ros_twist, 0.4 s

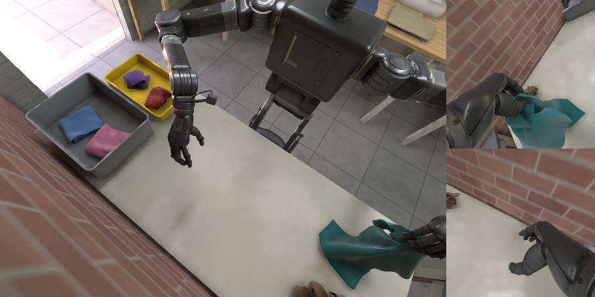R 509 -118 238, -7 40 -91, 99 16 0, 69, tips 15 8 125, 21 95 127, 4 90 125, -12 92 121, -28 94 108. L 343 529 281, 30 -7 -95, -82 49 -29, 1, tips 17 -43 122, 22 -59 125, 4 -59 125, -13 -56 122, -27 -55 109. Base. Camera 713 95 892, -38 -21 -90, -60 79 7

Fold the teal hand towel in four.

right_twist: {linear: {x: -0.017, y: -0.023, z: 0.017}, angular: {x: 0.23, y: 0.03, z: -0.14}}
right_gripper: {position: 0.066}
right_thumb: {thumb_x: 0.001, thumb_y: 0.027, thumb_z: 0.000}
right_index: {index_x: -0.001, index_y: -0.008, index_z: -0.002}
right_middle: {middle_x: 0.000, middle_y: -0.009, middle_z: -0.001}
right_ring: {ring_x: 0.000, ring_y: -0.004, ring_z: 0.000}
right_little: {little_x: 0.000, little_y: -0.003, little_z: 0.000}
left_twist: {linear: {x: 0.048, y: -0.043, z: 0.171}, angular: {x: -0.13, y: -0.05, z: 0.26}}
left_gripper: {position: 0.000}
left_thumb: {thumb_x: 0.000, thumb_y: 0.000, thumb_z: 0.000}
left_index: {index_x: 0.000, index_y: 0.000, index_z: 0.000}
left_middle: {middle_x: 0.000, middle_y: 0.000, middle_z: 0.000}
left_ring: {ring_x: 0.000, ring_y: 0.000, ring_z: 0.000}
left_little: {little_x: 0.000, little_y: 0.000, little_z: 0.000}
cmd_vel: {linear: {x: 0.000, y: 0.000}, angular: {z: 0.000}}
